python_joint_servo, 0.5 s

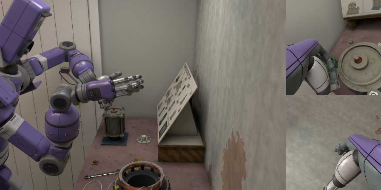R joints 60 -3 15 136 8 -70 79, 545 -237 490, 83 53 18, 52 -85 10, 96, tips 15 -12 123, 21 106 124, 4 106 125, -13 107 122. L joints 134 61 -121 131 56 -92 121, 439 278 161, 0 0 -100, -65 -76 0, 1, tips 18 -34 106, 18 -57 108, 6 -43 69, -10 -40 61. Torso joints 449. Base. Camera 525 -1099 747, 7 93 -35, 100 -8 0
right.servo_j([1.041, -0.047, 0.259, 2.368, 0.136, -1.219, 1.385])
right.gripper.move(0.096)
right.move_thumb(0.015, -0.012, 0.123)
right.move_index(0.021, 0.106, 0.124)
right.move_middle(0.004, 0.106, 0.125)
right.move_ring(-0.013, 0.107, 0.122)
left.servo_j([2.335, 1.060, -2.117, 2.284, 0.975, -1.604, 2.115])
left.gripper.move(0.001)
left.move_thumb(0.018, -0.034, 0.106)
left.move_index(0.018, -0.057, 0.108)
left.move_middle(0.006, -0.043, 0.069)
left.move_ring(-0.010, -0.040, 0.061)
torso.move(0.449)
base.move(0.000, 0.000, 0.000)

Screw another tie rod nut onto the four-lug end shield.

right.servo_j([1.041, -0.047, 0.260, 2.368, 0.136, -1.220, 1.386])
left.servo_j([2.375, 1.427, -2.123, 2.266, 1.027, -0.935, 0.856])
left.gripper.move(0.000)
left.move_thumb(0.019, -0.041, 0.103)
left.move_index(0.020, -0.049, 0.104)
left.move_middle(0.006, -0.043, 0.065)
left.move_ring(-0.010, -0.041, 0.057)
